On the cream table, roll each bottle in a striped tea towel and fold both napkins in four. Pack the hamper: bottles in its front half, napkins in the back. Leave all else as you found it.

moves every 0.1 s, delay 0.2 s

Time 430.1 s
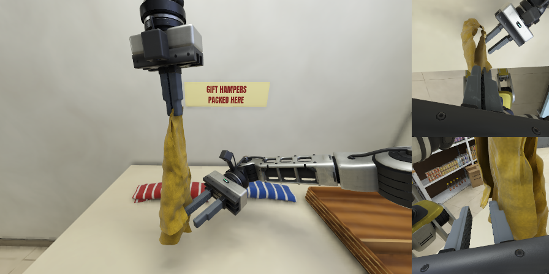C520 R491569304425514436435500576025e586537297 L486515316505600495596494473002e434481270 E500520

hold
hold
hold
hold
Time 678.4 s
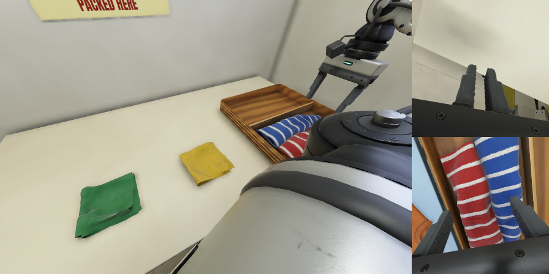C546 R590560340492600496457500590079e613518274 L394572228500600499575500566014e393525157 E457546

R473502499501509499495
R466503498501512498500
R461504498501514497495e498498514
R458504497501514497500e497500520
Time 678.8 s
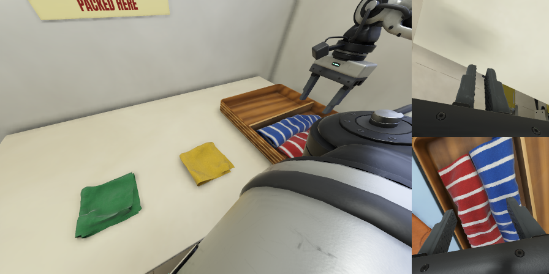C546 R580561340494600497467500595070e612517277 L394572228500600499575500566014e393525157 E457546

R458503498501514498496
R459503498501515498500
R459504497501515498495
R458504497501515498500
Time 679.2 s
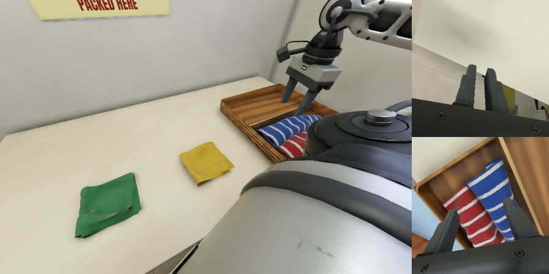C546 R561562339498600500488500599061e610516287 L394572228500600499575500566014e393525157 E457546

R458504497501515498496
R460505496501515498500
R461506494501515498497
R462507491501516499500
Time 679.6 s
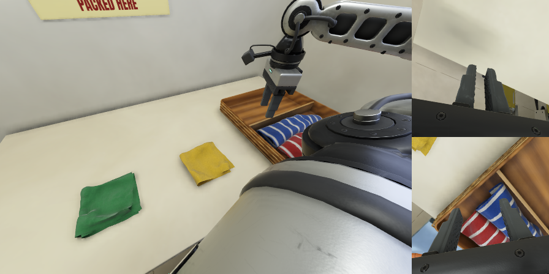C546 R543564337502600502511498599052e604518304 L394572228500600499575500566014e393525157 E457546

R464508489501516499500
R466510487501516499500
R467511485501516499497
R469512484502516500500
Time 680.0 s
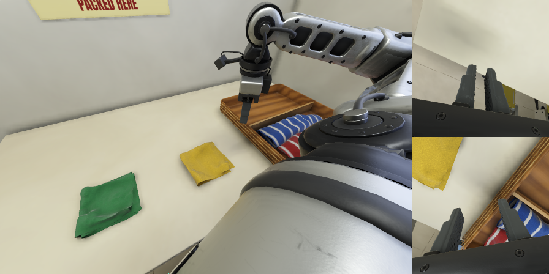C546 R526567333505600503533496594049e591530322 L394572228500600499575500566014e393525157 E457546

R470512483502515500500e463525524
R470512482501515500500e463518521
R470512482501516500497e464510518
R470512483502516500500e465505516
